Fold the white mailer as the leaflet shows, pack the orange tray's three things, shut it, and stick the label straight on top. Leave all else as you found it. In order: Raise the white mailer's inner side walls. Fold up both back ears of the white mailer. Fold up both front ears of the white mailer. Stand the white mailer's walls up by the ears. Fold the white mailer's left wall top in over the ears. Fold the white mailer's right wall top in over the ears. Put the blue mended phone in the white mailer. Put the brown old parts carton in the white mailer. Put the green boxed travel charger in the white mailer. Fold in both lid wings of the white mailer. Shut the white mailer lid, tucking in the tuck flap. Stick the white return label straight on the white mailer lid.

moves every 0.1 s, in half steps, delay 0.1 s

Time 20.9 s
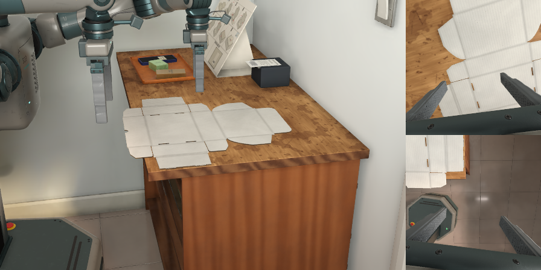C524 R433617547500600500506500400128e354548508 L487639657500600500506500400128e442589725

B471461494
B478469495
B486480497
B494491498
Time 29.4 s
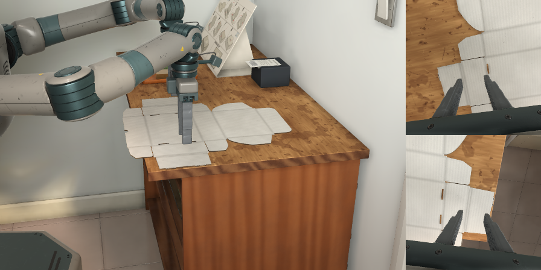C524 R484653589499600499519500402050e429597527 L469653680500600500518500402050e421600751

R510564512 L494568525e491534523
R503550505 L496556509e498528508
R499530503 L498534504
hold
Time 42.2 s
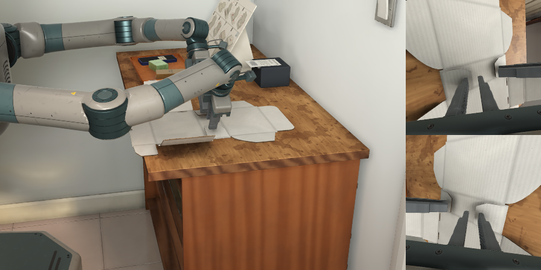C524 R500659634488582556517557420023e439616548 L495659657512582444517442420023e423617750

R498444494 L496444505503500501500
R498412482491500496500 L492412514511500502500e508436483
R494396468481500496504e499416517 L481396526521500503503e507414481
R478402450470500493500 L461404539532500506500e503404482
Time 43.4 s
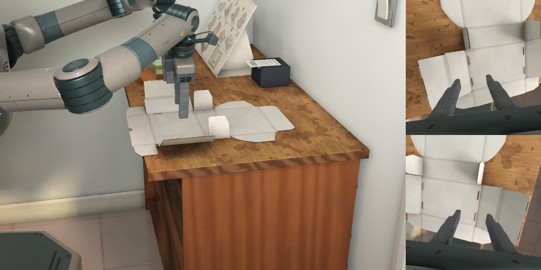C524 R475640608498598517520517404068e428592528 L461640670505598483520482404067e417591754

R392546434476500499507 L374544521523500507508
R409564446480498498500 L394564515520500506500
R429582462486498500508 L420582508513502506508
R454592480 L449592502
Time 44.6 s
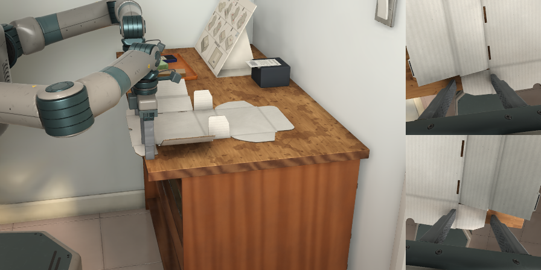C524 R456664597499600504521504402083e423601517 L441664673501600496520496402083e417599757

R494500520 L501498476
R493500526 L501498468
R493498526 L502498473e514492474
R494492520500500500500 L502490485503498501500
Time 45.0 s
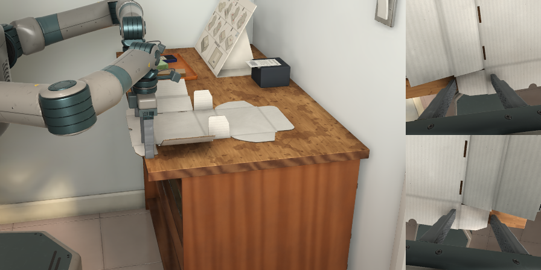C524 R455664600499600503520503402083e425600519 L441664669501600496520496402083e419599754

R495484515494500499500 L501482490506498501500
R495472515486500497500 L501470490515500502500
R495460518478498495500 L501460483524500504500
R492452529472498494500 L503452475527500504500
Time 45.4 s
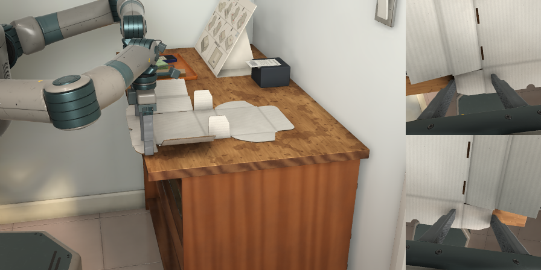C524 R455661601501600496520496402084e427597524 L441661668499600504521504402085e422594748

R492452531475498494500 L506452468524500504500
R495478515494500499500 L500478486504500500500
R502510492518500503500 L498512511483502496500
R505542471535500506500 L492542531465502494500
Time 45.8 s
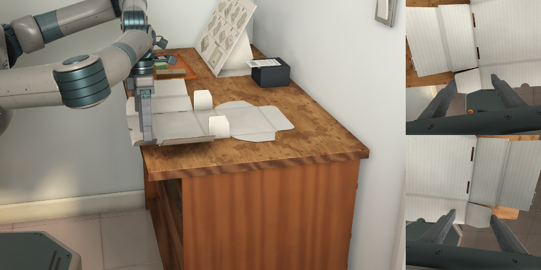C524 R455657603502599488520487403084e429592530 L441656666497599512521512403084e424590741

R506554468541500509500 L492554536459500491500
R500542486535500506500 L495540515464500492500
R496516509527500504500 L499518491472500494500
R493482523527500504500 L501484476475500494500
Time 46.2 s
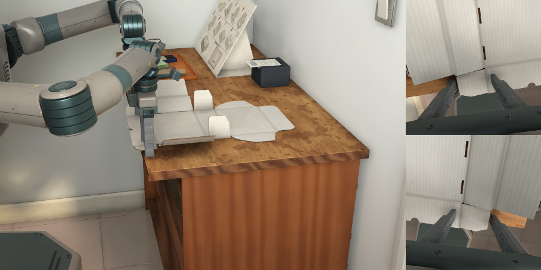C524 R455664600498600507521507402083e423602517 L441663669502600492521492402083e417599756

R494456528529500505500e485500481 L503456472472500494500
R493438533530500507500 L506436468470500493500
R488428545529500505500 L506428458470500493500
R487430554527500504500 L508432450473500496500e497488502
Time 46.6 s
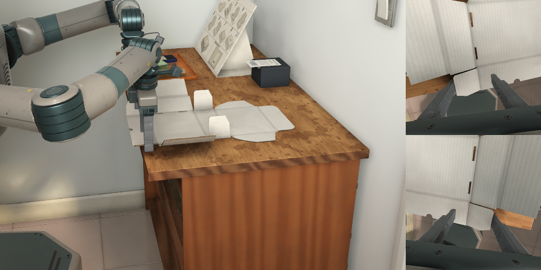C524 R454656604495597522520522405083e421601514 L442655665505597478520477405084e415599760

R488440552524500504487 L510442449476500496486
R489458550522500505500 L509458451478500495500
R488476548525500506482 L508476452475500494479
R488496545528500506500 L507496455472500494500
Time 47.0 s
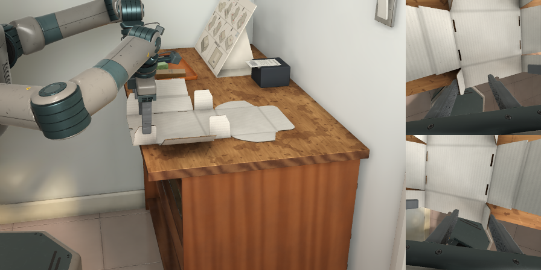C524 R453648612493594534519535408054e422601514 L443648657507594466519465408054e415599760

R489510542533500507484 L506510458467500493483
R489526538536500508500 L507526462464500492500
R491536534536500508488 L505536466464500492488
R492540531527500504500 L504540469473500496500
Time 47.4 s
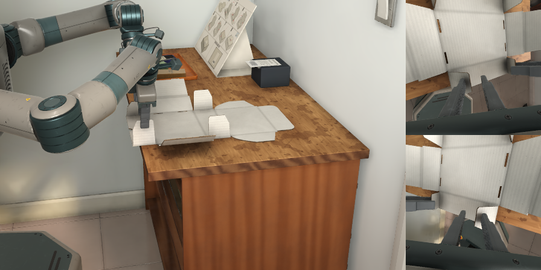C524 R451651619489586550517552416026e420610511 L445651650511586449518448416026e413608764

R493540526 L503540475
R492536521 L503536479
R495530515 L500530486
R496520509 L499520491
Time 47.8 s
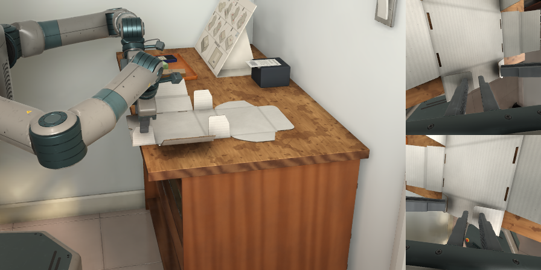C524 R451658622488582556517557420026e420615510 L446657647512582444517443420026e413614765

R496510505500500500497
hold
hold
hold
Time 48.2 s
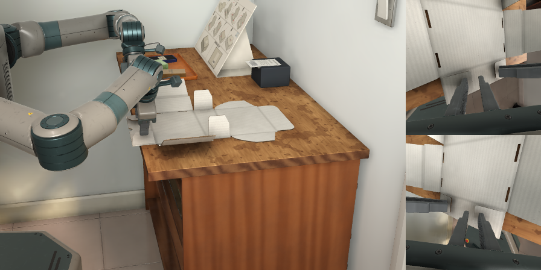C524 R450659623488582556517557420023e420616511 L446659646512582444517443420026e413615764

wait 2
R498490501501492494500 L498492501503500498500
R498482501501482490500 L500484500507498496500
R498470501501470483500 L499472498513498494500
R499462503500462478500 L499464498519496493500e522444467
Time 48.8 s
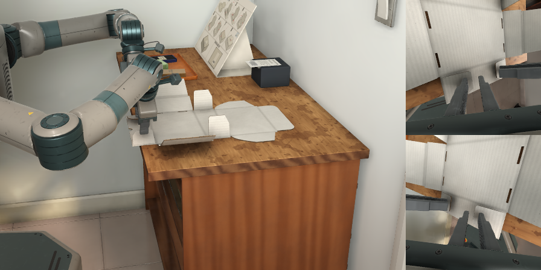C524 R450657623487582555525556421023e420616511 L446657646513584447517445418026e414612763

R498456501501458476500 L497456499522496490500e523432462
R499456503500456474500 L498452501525496491500
R506460506500456474500 L498450508525496491500
R514468510500456474500 L499452513525496491500
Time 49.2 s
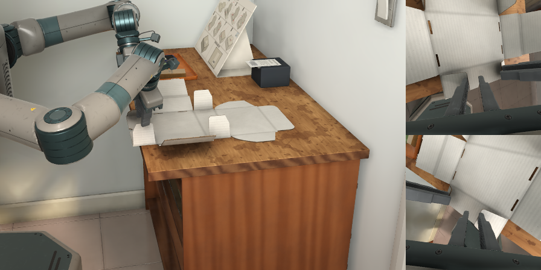C524 R451650623486584552551551431023e423613514 L446650646518589458516455412026e417601757

R523476514502456473500 L497454521527496490500
R530482517502456473500e525488539 L496454524527494490500
R532484517502456473500 L494456528527494490500
R535488518500456474500 L491460527527494490500
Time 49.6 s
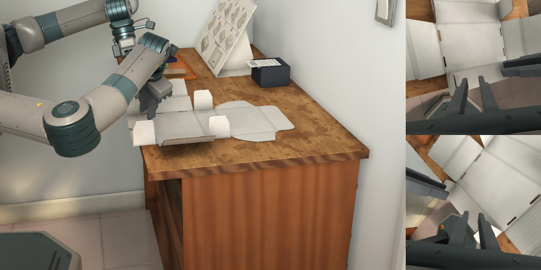C524 R455647626486586550573543446023e426611520 L445643650524593472517467407026e418591752

R533492519500456474500 L488468529527496490500
R535498521500456474508 L479476527527496490503
R533506519502456473500 L472488527527496490500
R533514519502456473515 L465496527527496490508
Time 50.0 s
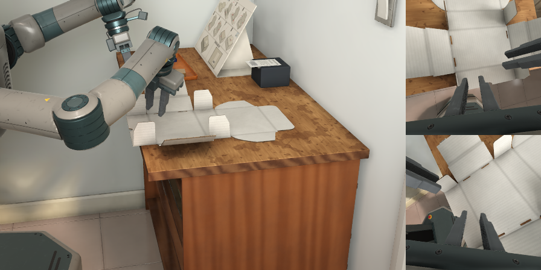C524 R461647629486587547589532467031e430611526 L443639654529595486518480404029e418582748

R531518518502456473500 L461504527527496490500
R531520518500456474515 L458510527525496491507
R531520518500456474500 L462514526525496491500e505464463
R532522520500456474515 L469520522523496492505
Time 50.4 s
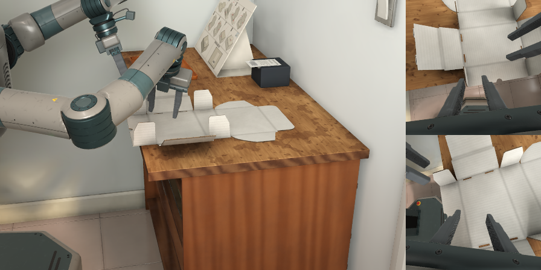C524 R466650632488589544598518490061e433613532 L437640658535594500519493402041e419576742

R531522518502456473500 L484532520517496494500
R529526519502456473515 L496542512510498496497
R527542516500464478500 L508548509
R522558517501474483505e507528519 L512546507501500502496
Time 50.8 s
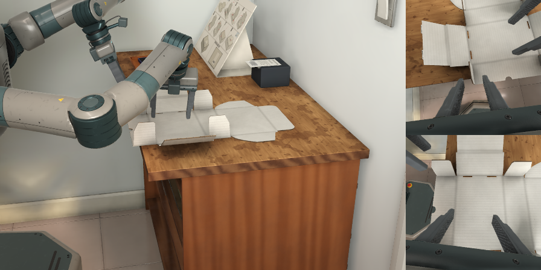C524 R471654634490590542599504514091e435616536 L436646661537593508521500402043e421576739

R515568512501486490500 L512536504
R510562508 L508528502
R504544502 L506516501
R501524502499500498500
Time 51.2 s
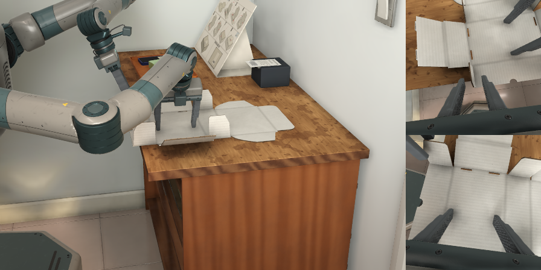C524 R473663636491590542598500520096e435620537 L437651661536593508520500402040e422580739

hold
hold
hold
hold
hold
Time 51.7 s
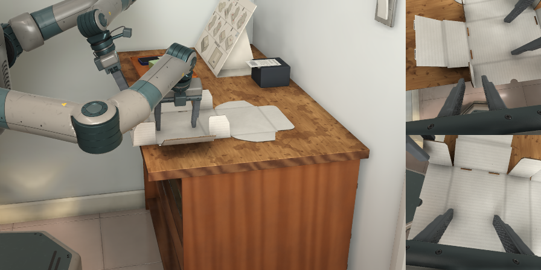C524 R473663636491590542598500520096e435620538 L438652661536593508520500402040e422581740

hold
L501498502
hold
hold
L503500501500500500460
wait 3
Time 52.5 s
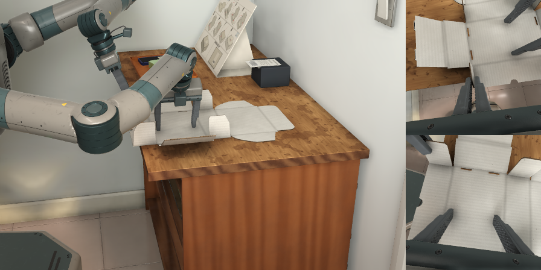C524 R473663636491590542598500520096e435620538 L438652661536593508521500402002e422581740

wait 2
L504496502498500508500
L509492504496498519500
L515488505493498533500
L520486506491498541500
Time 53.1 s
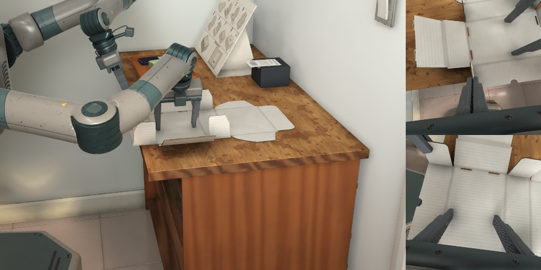C524 R473663636491590542598500520096e435620538 L439651662531595507521500402002e421582742

L523486507490500547500
L525486506489500550500
L526490507489500550500
L528492506489500550500
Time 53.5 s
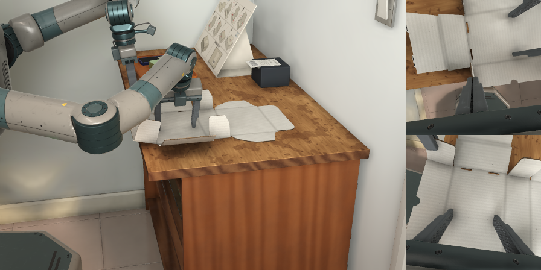C524 R473663636491590542598500520096e435620538 L442649662505600501521500402002e422587744

L528496506490500547500
L530498507490500544500
L539504509493500538500
L548510512494500532500
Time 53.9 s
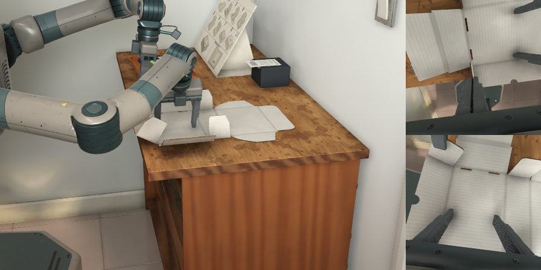C524 R473663636491590542598500520096e435620538 L447647663479598495521500402002e425593742

L561518513495498529500
L569528515494498525500e524532456
L571542514494498525500e523520450
L565550513495498522500e522520448
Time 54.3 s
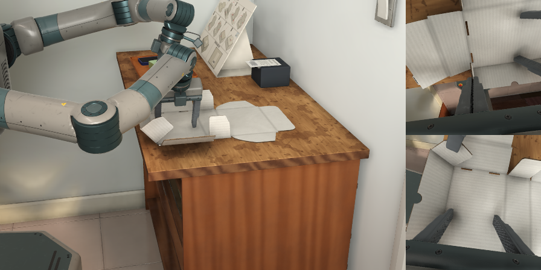C524 R474663636492590542598500520096e435620538 L454648665459591491520500402003e429598735

L547544510500498514500
L526534507500498504523
hold
hold
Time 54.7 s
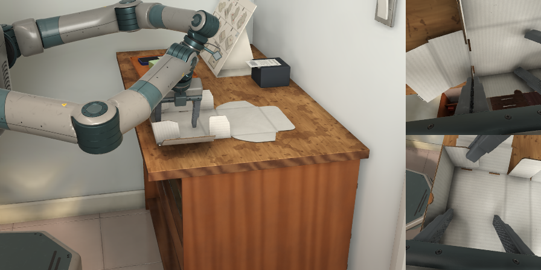C524 R474663636492590542598500520096e435620538 L461653666449585489521500402017e431600729

hold
L503494501
L515476502501500490500
L532452506504500481500
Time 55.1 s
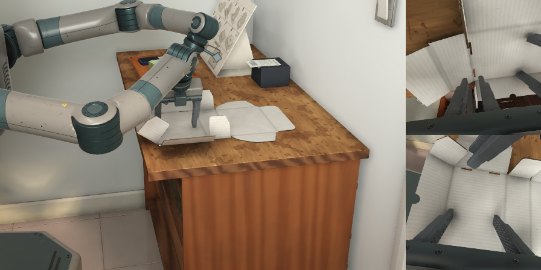C524 R474663636492590542598500520096e435620538 L462654667451587489522500402026e431599730

L557430511507500470503
L579422516509500461504
L601428521510500456500
L613444525510500456500e495448470
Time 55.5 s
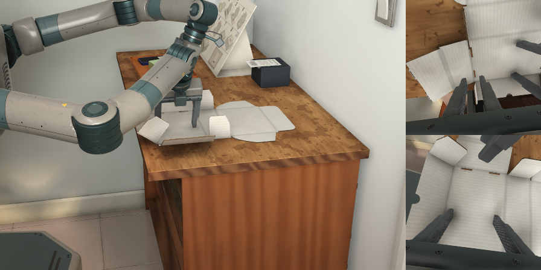C524 R474663636492590542598500520096e435620538 L471644669466594492522500402030e429590728

L619472526e506472446
L619500526504500483503e521498418
L602530523501500497500
L577556517501500502497
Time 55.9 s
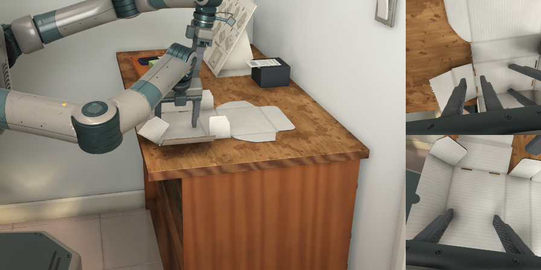C524 R474663636492590542598500520096e435620538 L489639673481598496522500402033e432587718

L545568512
L520572506
L504556502
hold
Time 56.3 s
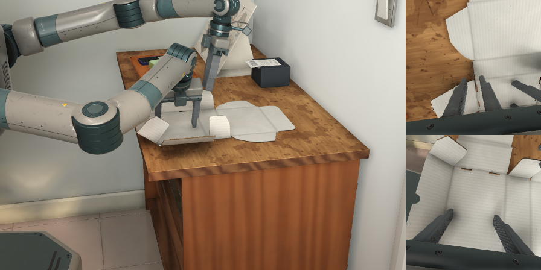C524 R474663636492590542598500520096e435620538 L497649674479598496522500402030e434594712

hold
hold
hold
hold
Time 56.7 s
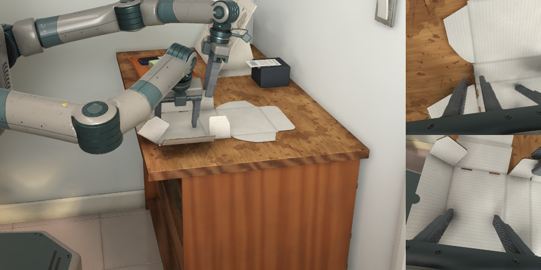C524 R474663636492590542598500520096e435620538 L497652674480598496522500402030e434595713

hold
L498502501
hold
hold
L498502501
hold
hold
hold
L498500501500500500470
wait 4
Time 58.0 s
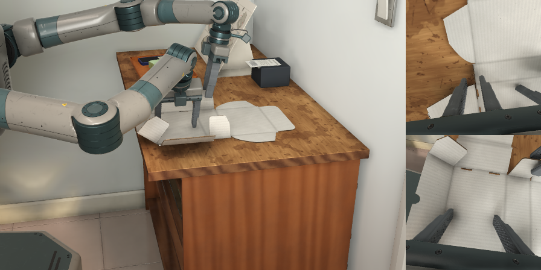C524 R474663636492590542598500520096e435620538 L497652674480598496522501402022e434595714

hold
L499500503500500500500
hold
hold
hold
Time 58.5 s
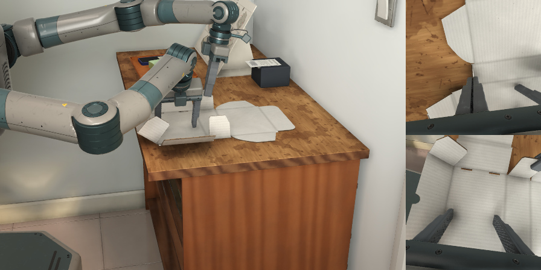C524 R474663636491590542598500520096e435620538 L497652674480598495521499402002e434595714

L495496503504498491500
L490492504506498480500
L484488501507498467500e474466583
L479484501509500459500
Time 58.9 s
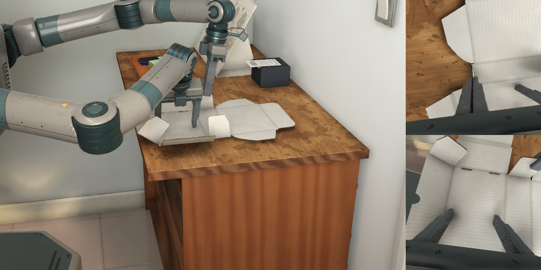C524 R474663636491590542598500520096e435620538 L496651674486599497521500402002e433594718

L476484499510500453500
L473484498511500450500
L470486498511500450500
L470488498511498450500
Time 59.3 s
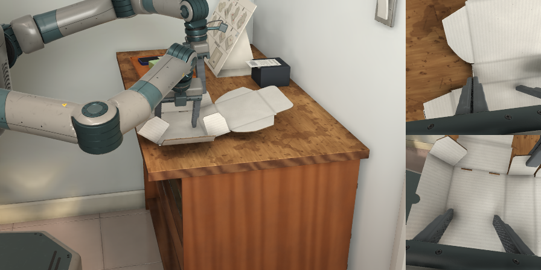C524 R474663636491590542598500520096e435620538 L492649673516599503521500402002e426586735

L469490496510498453500
L466494495510500456500
L460498492508500464500e482478523
L450504492507500470500e485480517
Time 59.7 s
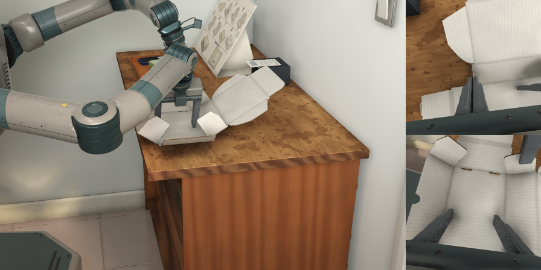C524 R473663636491590542598500521096e435620538 L487648672541591509521500402002e421582742

L438512488506500472500
L428522484507502474500
L425534483506502475500
L433542484505502478500
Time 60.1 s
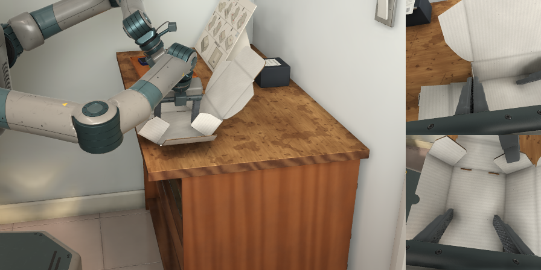C524 R473663636491590542598500522096e435620538 L480649671556582512522500402003e420580744

L449538487503502486500
hold
hold
hold
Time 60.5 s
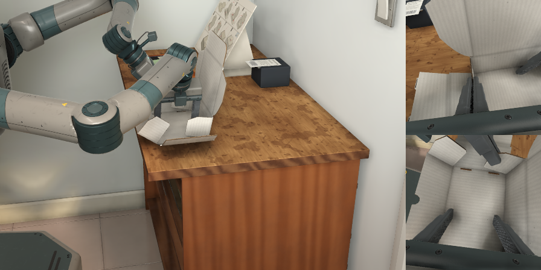C524 R473663636491590542598500522096e435620538 L474653670565574514522500402002e421582742

hold
hold
R500500493492504498500
R498476485486504497488
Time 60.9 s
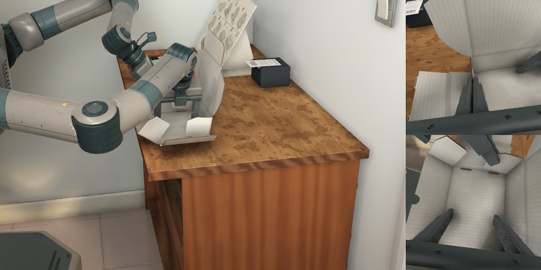C524 R473663636491591541598500522096e435620538 L473653670565575514522500402002e421582742

R494442473475504494500
R486406464471502492478
R476392447467500493500e499398510
R466400432464500492500
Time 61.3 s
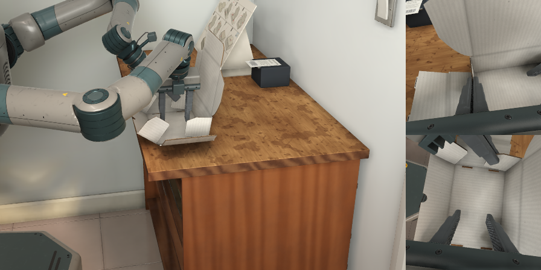C524 R472652631494596528598500521062e436609540 L473653669564575514521500402002e421581742

R462416418464500492500
R459432410464500492500
R465462411465500494500e479442475
R472494418469500496500e478448473
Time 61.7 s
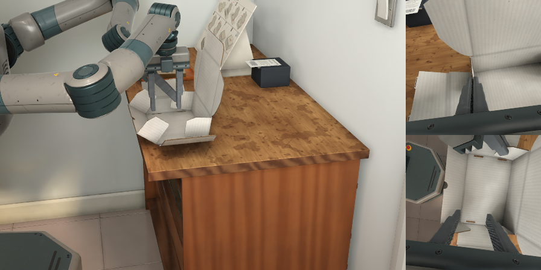C524 R466640618499600509598499521062e433596537 L473653669564575514521500402002e421581742

R482520438479500497500e482468476
R492532462
R508530483
R522524498
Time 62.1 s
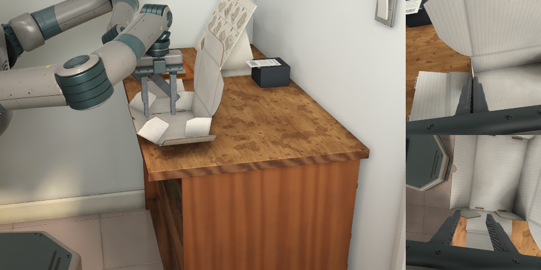C524 R464644610501600500598499521062e431592533 L473653669565575514521500402002e421582742

R538514507
R548512512
R555520512
R555526512 L496508498499500506500
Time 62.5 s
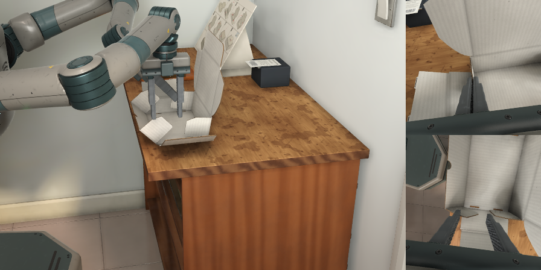C524 R471645611499600500598501521062e433593537 L473653669565575514521500402002e421582742

R551534510
R546540509
R532536506
R518530503501500497493 L496508498499500506522
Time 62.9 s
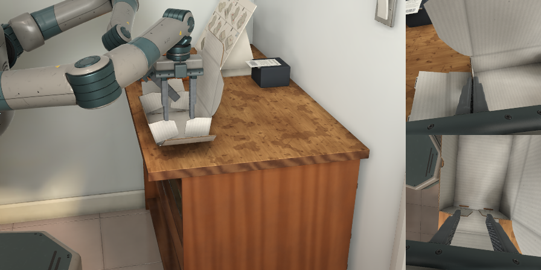C524 R478647613499600500598501521060e435595542 L473653669564575514521500402002e421582742

R507526500
L499504498499500503500
hold
L496496498
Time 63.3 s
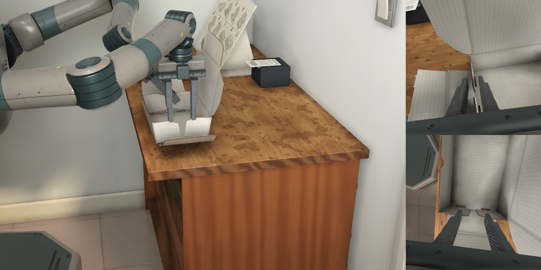C524 R479648613500600500598500521053e435595542 L473654669563576514521500402024e421582742

L483478496
R498524497498500501489 L466454498500500500504
L454428510497500499500e469452527
L448412531492500498506e450448551
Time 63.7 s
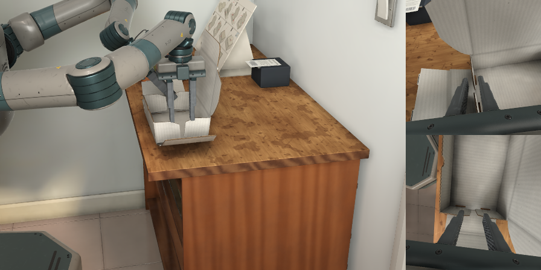C524 R479648613501600500598499521041e435596542 L469649669563577513521500402028e420578743

L454416562486500497500e428466596
L464430592481500496494e409494629
L474456616478500495500e394526653
L479476627476500496494e381550659
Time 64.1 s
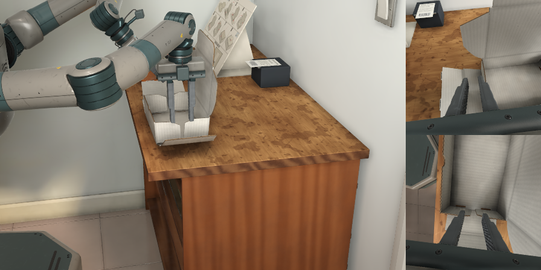C524 R479648613501600500598499521041e435596542 L462637681565576506521490403024e407575760

L478506630476500496500e373574654
L479530623478500495497e373590640
L482558602481500496500e392594609
L486578575e422584575
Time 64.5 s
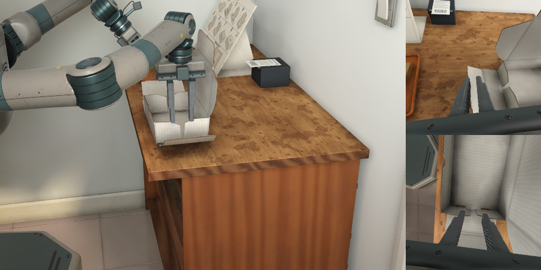C524 R479648613501600500598499521041e435596541 L459640701567574496520477405014e387588783

L492580543e459566543
L495572522497500499500e481544519
L497546507e495528508
L498524501
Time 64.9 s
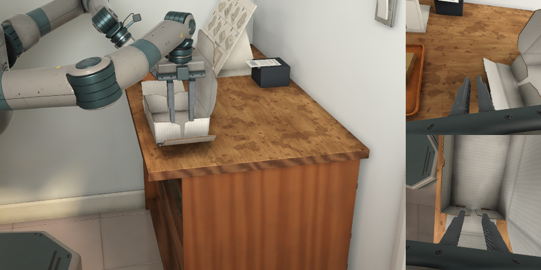C524 R479648613501600500598499521041e435596541 L458652707567574494520474406014e381596789

hold
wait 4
L501498497
L501498494
hold
